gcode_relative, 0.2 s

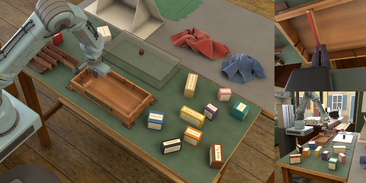R 490 -133 63, 0 0 -100, -1 -100 0, 3. Base. Camera -273 -897 1219, 53 37 -76, 60 -80 3

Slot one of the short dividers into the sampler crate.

G91 G1 X-0.3 Y-0.2 Z-11.9 A0.0 B0.0 C0.0 S0.0
